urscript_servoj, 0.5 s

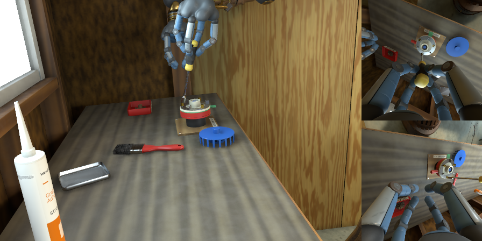R joints 80 70 -86 86 94 -87 -34, 632 -531 1145, 5 42 -90, 77 57 31, 30, tips 0 -25 179, 24 0 179, 0 25 179, -25 0 179. L joints 1 87 -93 91 75 -74 62, 629 -274 1230, 20 -23 -95, -84 47 -29, 26, tips 0 23 178, 21 0 177, -1 -23 178, -21 1 177. Torso joints 569. Base. Camera 863 868 1383, -14 -94 -32, -98 18 -9
servoj([1.3879, 1.2262, -1.4933, 1.5092, 1.6490, -1.5234, -0.5881]) # right
rq_move(216) # right
set_thumb([0.000, -0.025, 0.179]) # right
set_index([0.024, 0.000, 0.179]) # right
set_middle([0.000, 0.025, 0.179]) # right
set_ring([-0.025, 0.000, 0.179]) # right
servoj([0.0197, 1.5239, -1.6172, 1.5916, 1.3111, -1.2885, 1.0813]) # left
rq_move(221) # left
set_thumb([0.000, 0.023, 0.178]) # left
set_index([0.021, 0.000, 0.177]) # left
set_middle([-0.001, -0.023, 0.178]) # left
set_ring([-0.021, 0.001, 0.177]) # left
set_torso([0.569])
set_base([0.000, 0.000, 0.0000])

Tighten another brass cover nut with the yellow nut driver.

servoj([1.3877, 1.2281, -1.4917, 1.5107, 1.6506, -1.5250, -0.5862]) # right
set_thumb([0.000, -0.024, 0.179]) # right
set_middle([0.000, 0.024, 0.179]) # right
set_ring([-0.024, 0.000, 0.179]) # right
servoj([0.0019, 1.5253, -1.6084, 1.5594, 1.3194, -1.2996, 1.1301]) # left
rq_move(240) # left
set_thumb([0.000, 0.003, 0.166]) # left
set_index([-0.006, -0.002, 0.160]) # left
set_middle([0.000, 0.006, 0.160]) # left
set_ring([0.006, 0.004, 0.160]) # left
set_torso([0.567])
set_base([0.000, 0.000, 0.0002])
